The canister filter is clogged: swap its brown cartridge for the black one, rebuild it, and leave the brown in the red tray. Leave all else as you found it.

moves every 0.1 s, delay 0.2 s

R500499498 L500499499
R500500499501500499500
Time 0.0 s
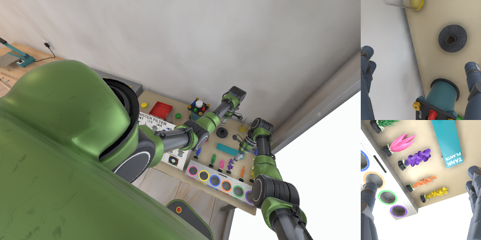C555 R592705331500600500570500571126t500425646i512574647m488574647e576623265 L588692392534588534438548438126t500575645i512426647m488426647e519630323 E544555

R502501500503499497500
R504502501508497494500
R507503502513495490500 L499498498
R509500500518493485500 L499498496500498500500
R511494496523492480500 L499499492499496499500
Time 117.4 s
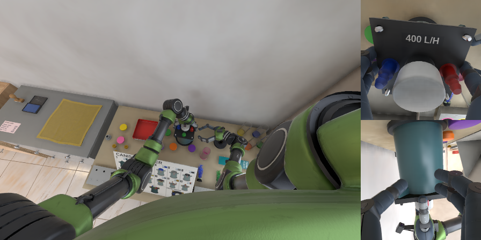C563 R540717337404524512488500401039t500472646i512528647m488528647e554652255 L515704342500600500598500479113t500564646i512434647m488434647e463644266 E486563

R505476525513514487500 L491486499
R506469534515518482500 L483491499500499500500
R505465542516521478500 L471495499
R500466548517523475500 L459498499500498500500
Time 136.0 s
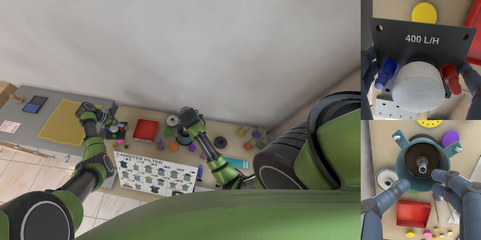C563 R516695341500600500506500400031t500476645i512523647m488523646e561651250 L406715346500600500600500497113t500564646i512434647m488434647e428640272 E486563

hold
R500502499t500495500i500505500m500505500
R500505499t500487500i500513500m500513500
R500507499t500479500i500521500m500521500
R500506499t500475500i500525500m500526500
Rt500473500i500527500m500528500
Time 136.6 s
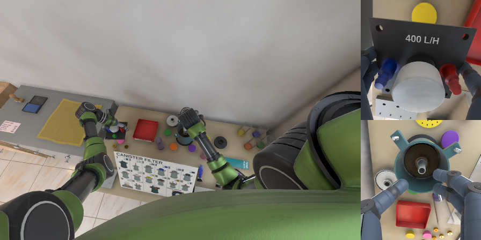C563 R516696341500600500506500400046t500468645i512531647m488531647e561651250 L406715346500600500600500497113t500564646i512434647m488434647e428641272 E486563

Rt500475500i500526500m500526500
hold
R501500499i500509499
hold
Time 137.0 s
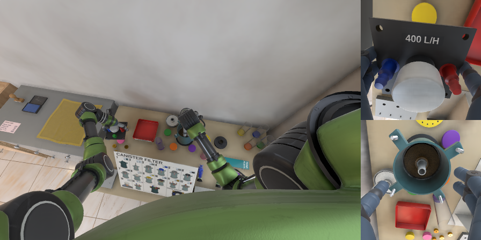C563 R516697341500600500506500400103t500439646i512559647m488560647e561651250 L406715346500600500600500497113t500564646i512434647m488434647e428641272 E486563

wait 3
R502500499
hold
hold
R501499499
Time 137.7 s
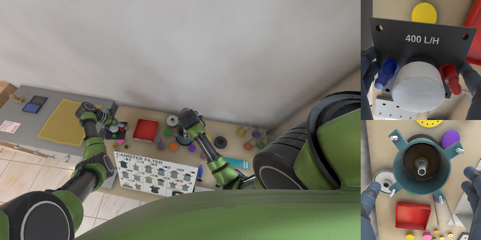C563 R516697341500600500506500400120t500431646i512568647m488568647e562651250 L406715346500600500600500497113t500564646i512434647m488434647e428641272 E486563

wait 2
Rt500506502i500497501m500497501
Rt500532509i500483507m500486505
Rt500560507i500464510m500462509
Rt500581494i500449507m500449507
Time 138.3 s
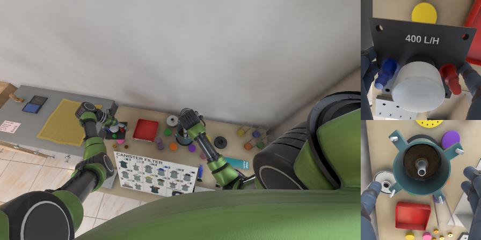C563 R516697341500600500506500400108t500440649i512564648m488564648e562651249 L406715346500600500600500497113t500564646i512434647m488434647e428641272 E486563

Rt500580477i500458503m500454503
Rt500556475i500476500m500477501
Rt500525486i500492500m500492500
Rt500519486m500493499
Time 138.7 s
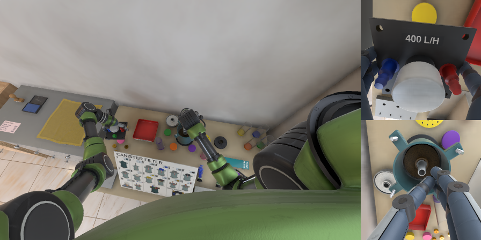C563 R516697341500600500506500400000t500519645i512522657m488521657e562651249 L406715346500600500600500497113t500564646i512434647m488434647e428641272 E486563

Ri500491499m500491499
Rt500496502i500491499
Rt500494503
Rt500493504
Rt500492504
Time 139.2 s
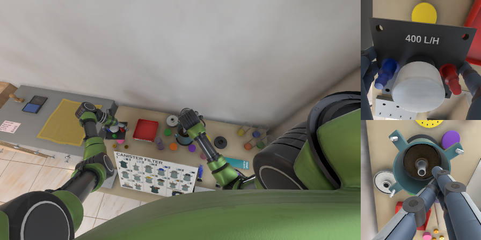C563 R516697341500600500506500400000t500520644i512524657m488523657e562651249 L406715346500600500600500497113t500564646i512434647m488434647e428641272 E486563

Rt500492504
hold
hold
Rt500494502
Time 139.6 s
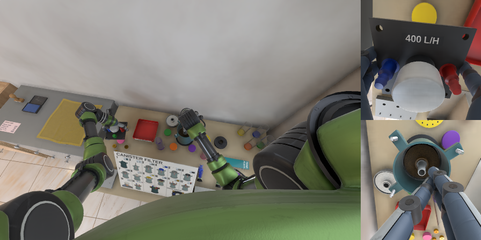C563 R516697341500600500506500400000t500515647i512519657m488519657e562651249 L406715346500600500600500497113t500564646i512434647m488434647e428641272 E486563

Rt500494502
Rt500492503
Rt500492503
Rt500492503
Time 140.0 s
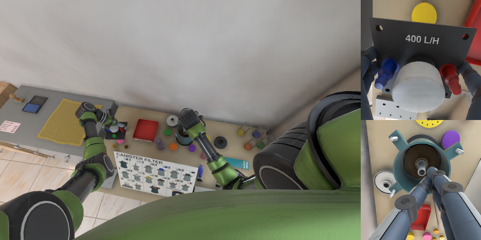C563 R516697341500600500506500400000t500510649i512518657m488517657e562651249 L406715346500600500600500497113t500564646i512434647m488434647e428641272 E486563

Rt500492503
Rt500492502
Rt500493502
R501502498t500493502
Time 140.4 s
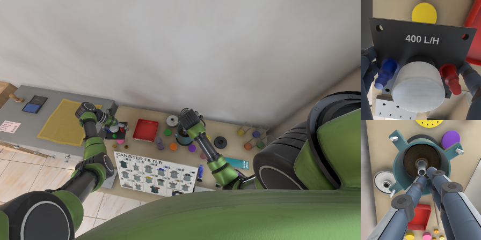C563 R516697341500600500506500400002t500498653i512517657m488517657e562651249 L406715346500600500600500497113t500564646i512434647m488434647e428641272 E486563

R501504497t500492502
R501506497t500493501
R500506497
R500506497t500493501
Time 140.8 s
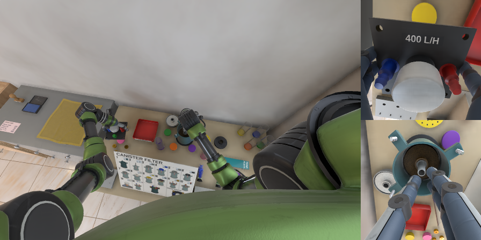C563 R516698340500600500506500400011t500489655i512517657m488517657e562651249 L406715346500600500600500497113t500564646i512434647m488434647e428641272 E486563

R500506496t500492501
R501506496t500492501
R501506496t500492501
Rt500492501
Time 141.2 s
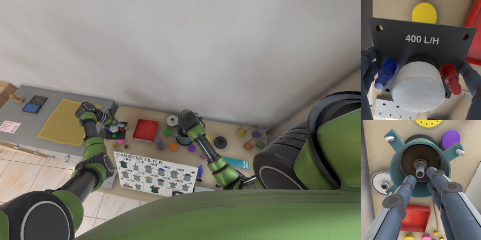C563 R516700340500600500506500400019t500481656i512517657m488517657e562651248 L406715346500600500600500497113t500564646i512434647m488434647e428641272 E486563

Rt500492500
Rt500494500
R501500499t500493500
Rt500492500
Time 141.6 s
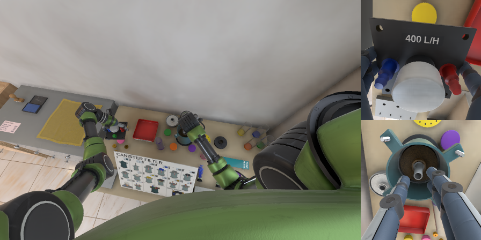C563 R516701339500600500506500400027t500473657i512517657m488517657e563651248 L406715346500600500600500497113t500564646i512434647m488434647e428641272 E486563

Rt500492500
R501503499t500497500
R501510499499500500500t500498500
R501519499t500499500
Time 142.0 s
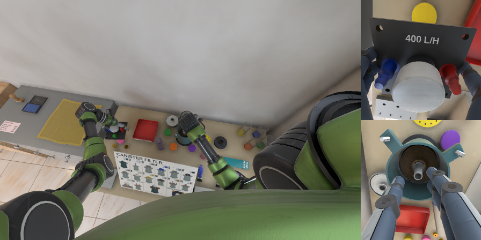C563 R516702339500600500506500400036t500464657i512517657m488517657e563651248 L406715346500600500600500497113t500564646i512434647m488434647e428641272 E486563

R501527499
R501531499t500499500
R501532499t500499500
R501528499t500498500
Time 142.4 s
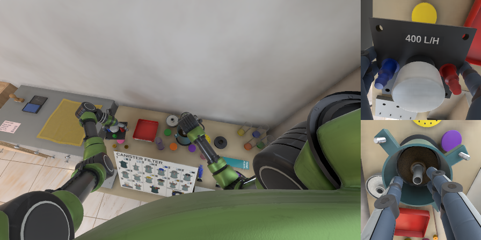C563 R516708339500600499506499400038t500462657i512517657m488517657e562651248 L406715346500600500600500497113t500564646i512434647m488434647e428641272 E486563

R501522499
R501514499
Rt500499500
R500503499t500498500
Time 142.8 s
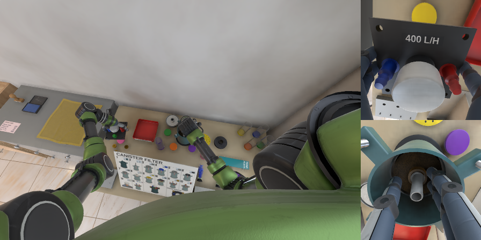C563 R516716339500600499506499400039t500461656i512517657m488517657e562651249 L406715346500600500600500497113t500564646i512434647m488434647e428641272 E486563

hold
hold
Rt500499500
hold
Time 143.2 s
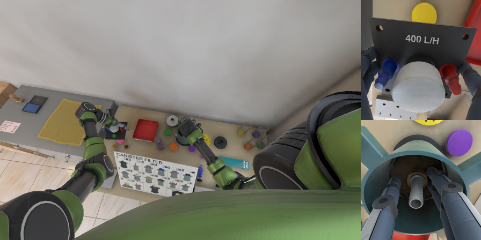C563 R516718339500600499506499400042t500458656i512517657m488517657e562651249 L406715346500600500600500497113t500564646i512434647m488434647e428641272 E486563

Rt500499500
hold
hold
Rt500499500
hold
hold
Rt500503500
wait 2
R501499500t500512500
R501499501
R501499502t500512500
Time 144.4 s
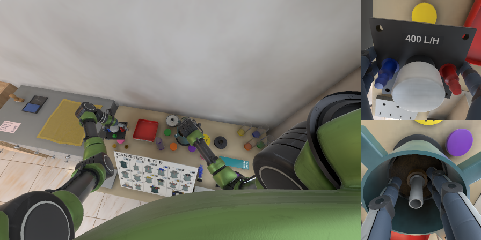C563 R516718339500600499506499400038t500462656i512517657m488517657e562651249 L406715346500600500600500497113t500564646i512434647m488434647e428641272 E486563

R500499503t500512499
R500499504t500512499
R500499504t500512498
Rt500512498
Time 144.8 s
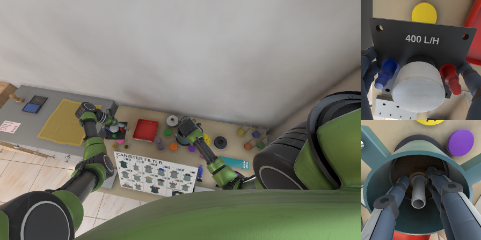C563 R516718340500600499506499400026t500475656i512517657m488518657e562651249 L406715346500600500600500497113t500564646i512434647m488434647e428641272 E486563

Rt500512498m499497500
Rt500511498i501496500m499495499
R501500499t500511498i502494499m498493499
Rt500511498i502493499m498492499
